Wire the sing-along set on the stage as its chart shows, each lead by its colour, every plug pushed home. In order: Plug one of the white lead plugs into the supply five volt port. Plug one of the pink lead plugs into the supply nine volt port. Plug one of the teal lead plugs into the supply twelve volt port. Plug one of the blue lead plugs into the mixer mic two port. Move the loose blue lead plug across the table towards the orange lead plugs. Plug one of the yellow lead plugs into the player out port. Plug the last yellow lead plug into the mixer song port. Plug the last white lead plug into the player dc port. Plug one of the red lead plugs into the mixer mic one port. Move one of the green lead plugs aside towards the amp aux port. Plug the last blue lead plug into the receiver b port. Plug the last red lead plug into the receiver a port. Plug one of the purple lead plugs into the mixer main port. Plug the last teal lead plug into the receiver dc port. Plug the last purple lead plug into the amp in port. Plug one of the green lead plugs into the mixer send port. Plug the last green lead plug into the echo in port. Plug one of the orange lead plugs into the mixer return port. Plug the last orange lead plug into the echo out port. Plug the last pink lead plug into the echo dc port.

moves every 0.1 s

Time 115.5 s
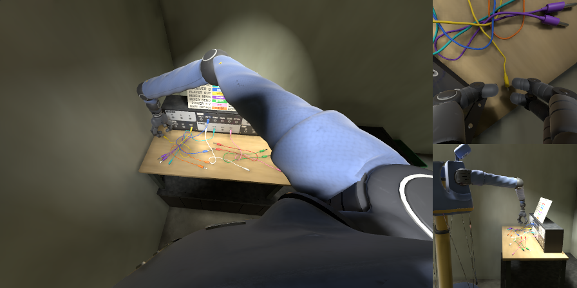C553 R410700423497600503421500439022t500477658i515522660m485521660e507565383 E481553

R494495510502505501500
R498497505
R501499502
hold
hold
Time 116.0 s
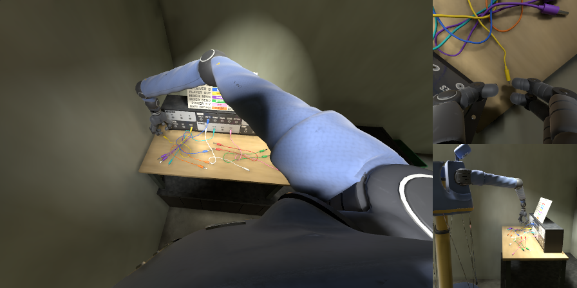C553 R408698426496600505418500443022t500477658i515522660m485521660e505565382 E481553

R502507497500495501500e487504494
R502514495500490501500
R503525493499484501500
R503533491499481501500
R503533494499486501500
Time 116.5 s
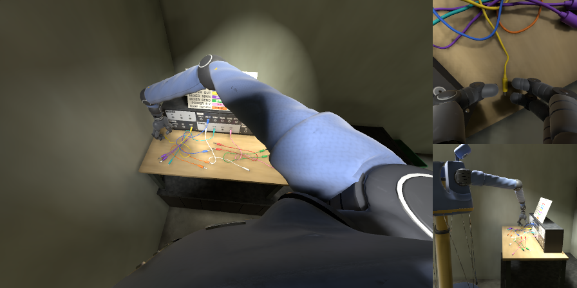C553 R408710423494600503434498425022t500477658i515522660m485521660e504568382 E481553

R502526497500493501500
R502516498
R502508498
R502503499
hold
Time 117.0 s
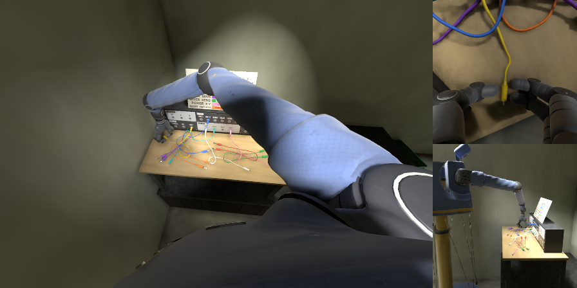C553 R408715423494600502436498423021t500477658i515521659m485521660e502574380 E481553

Ri500500501
hold
Rt500504501i500497501m500496500
Ri500496501
Rt500504500m500495500
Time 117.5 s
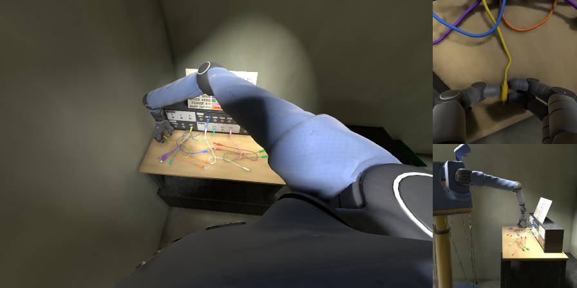C553 R408715423494600502436498423015t500481658i515518659m485518660e502574380 E481553

Rt500503500i500496500m500495500
Rt500503500i500496500m500495500
Rt500503500i500496500m500495500
Rt500503501i500496501m500495500
Rt500498501i500496501m500501500
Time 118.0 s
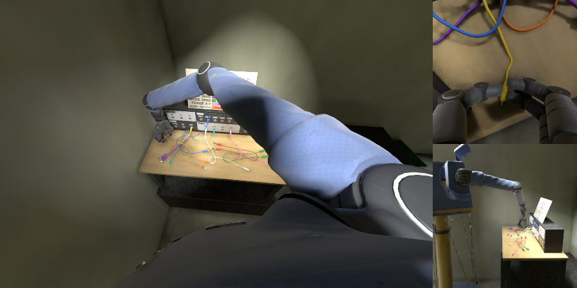C553 R408715423494600502436498423006t500484658i515513659m485512660e502574380 E481553

Ri500496501
Rt500503498i500499499m500496498
Rt500512494i500494496m500489495
Rt500519489i500489493m500484491
Rt500519488i500486492m500483490
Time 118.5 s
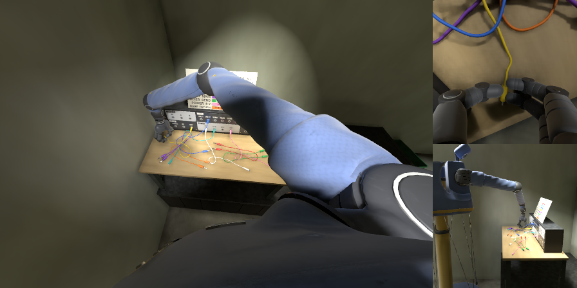C553 R408715423494600502436498423003t500486657i515511658m485511659e502574380 E481553

hold
Rt500518488i500486492m500482490
Ri500486492
hold
R502500498
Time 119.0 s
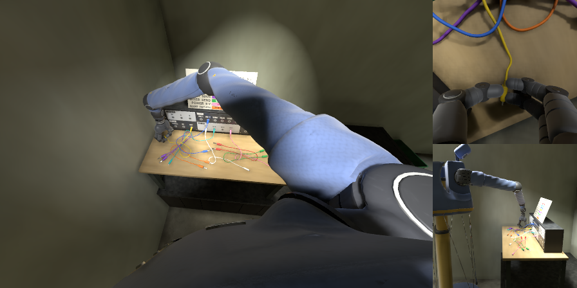C553 R408715423494600502436498423002t500486657i515510658m485511659e502574380 E481553

R502494497
R501484496
R501469497e493480500
R504455497
R510446497499502500500
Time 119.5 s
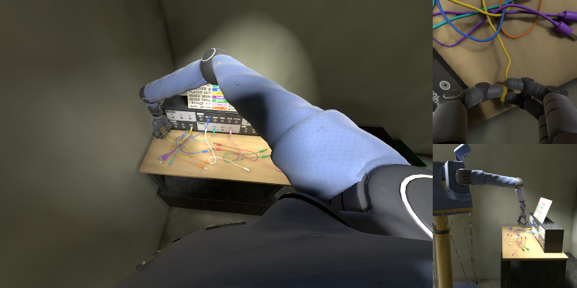C553 R409701422493600503436498423002t500486658i515510658m485511660e507564383 E481553

R518442497498505500500
R532446496498509501500e531465513
R546455493497512502500
R558472491496515502500
R564483492496518503500
